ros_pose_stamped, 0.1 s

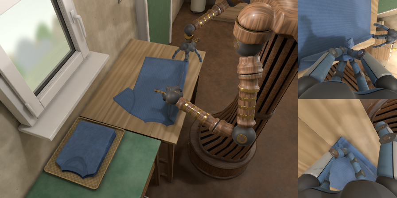R 432 -311 848, 0 0 -100, -5 100 0, 0, tips 0 -8 179, 116 0 177, 0 11 179, -116 0 177. L 442 163 932, 18 -69 -70, 62 -48 63, 0, tips 0 9 180, 11 2 179, -2 -9 183, -12 -2 181. Base. Camera 214 1172 2135, 24 -59 -77, -95 -31 -6
right_pose: {position: {x: 0.4323, y: -0.3115, z: 0.8480}, orientation: {x: 0.027, y: -1.000, z: 0.000, w: 0.001}}
right_gripper: {position: 0.0000}
right_thumb: {thumb_x: 0.0000, thumb_y: -0.0076, thumb_z: 0.1795}
right_index: {index_x: 0.1155, index_y: 0.0000, index_z: 0.1770}
right_middle: {middle_x: 0.0004, middle_y: 0.0112, middle_z: 0.1793}
right_ring: {ring_x: -0.1161, ring_y: 0.0000, ring_z: 0.1772}
left_pose: {position: {x: 0.4415, y: 0.1627, z: 0.9318}, orientation: {x: 0.858, y: 0.337, z: -0.048, w: 0.384}}
left_gripper: {position: 0.0000}
left_thumb: {thumb_x: 0.0000, thumb_y: 0.0093, thumb_z: 0.1800}
left_index: {index_x: 0.0110, index_y: 0.0019, index_z: 0.1795}
left_middle: {middle_x: -0.0017, middle_y: -0.0091, middle_z: 0.1834}
left_ring: {ring_x: -0.0124, ring_y: -0.0021, ring_z: 0.1808}
base: {forward: 0.0000, left: 0.0000, turn_left: 0.000}

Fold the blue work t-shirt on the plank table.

right_pose: {position: {x: 0.4399, y: -0.3105, z: 0.8411}, orientation: {x: 0.027, y: -1.000, z: 0.000, w: 0.001}}
right_thumb: {thumb_x: 0.0000, thumb_y: 0.0257, thumb_z: 0.1546}
right_index: {index_x: 0.1157, index_y: 0.0000, index_z: 0.1769}
right_middle: {middle_x: 0.0002, middle_y: -0.0331, middle_z: 0.1420}
right_ring: {ring_x: -0.1157, ring_y: 0.0000, ring_z: 0.1773}
left_pose: {position: {x: 0.4646, y: 0.1641, z: 0.9119}, orientation: {x: 0.849, y: 0.369, z: -0.057, w: 0.373}}
left_thumb: {thumb_x: 0.0000, thumb_y: -0.0248, thumb_z: 0.1543}
left_index: {index_x: -0.0325, index_y: 0.0000, index_z: 0.1410}
left_middle: {middle_x: 0.0004, middle_y: 0.0448, middle_z: 0.1394}
left_ring: {ring_x: 0.0362, ring_y: -0.0001, ring_z: 0.1392}
